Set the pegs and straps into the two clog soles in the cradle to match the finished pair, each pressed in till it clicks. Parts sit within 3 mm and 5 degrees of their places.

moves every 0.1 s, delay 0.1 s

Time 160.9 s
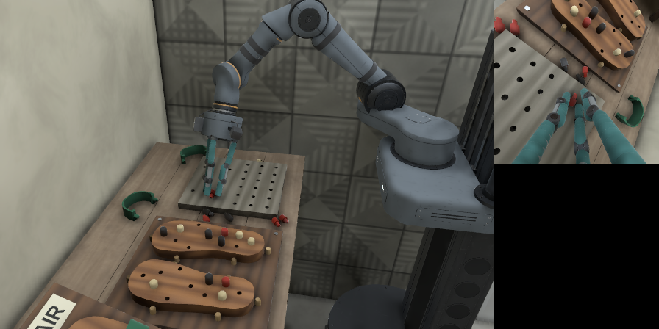C532 R476655466482588455468452419030e535554499

R499499500
R500489500
R500479500501502499500
R501474501505512492500
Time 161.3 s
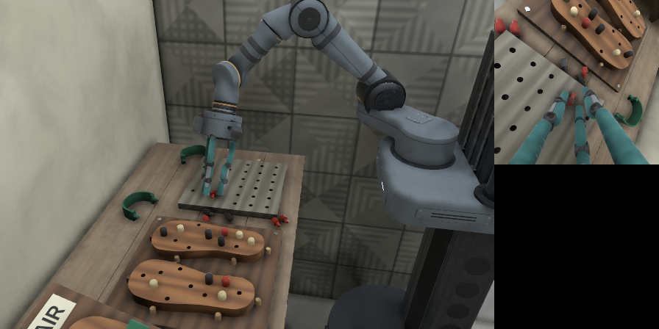C532 R476654466482588455468452419035e536553499

R501476502510522485495
R500485503514530482500
R500495504516535482500
R500500505517535485500
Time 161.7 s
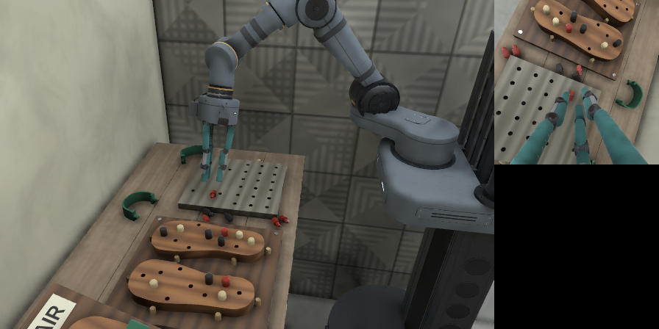C532 R476644466486594467444465424030e537546491

R500503505517532488500
R500508504514524492500
R500511503509516496500
R501508503505509498500
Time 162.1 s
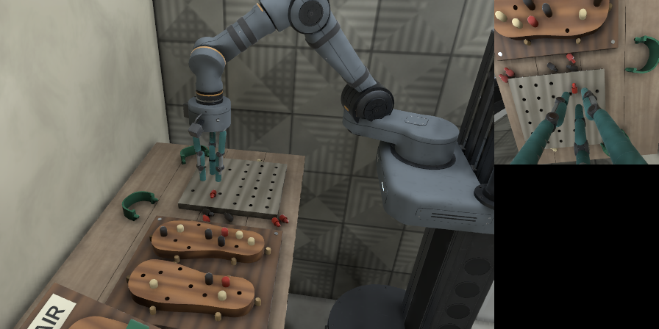C532 R476645469498600496409497460030e531547479

hold
hold
hold
hold
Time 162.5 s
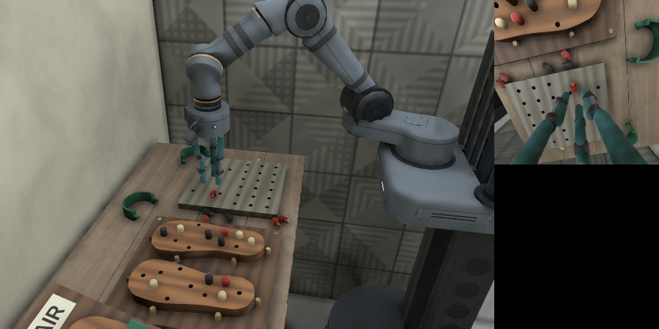C532 R477647469500600500406500467030e529548478

R502511501500498500500
R504522503500497500500
R503524503
R501518501
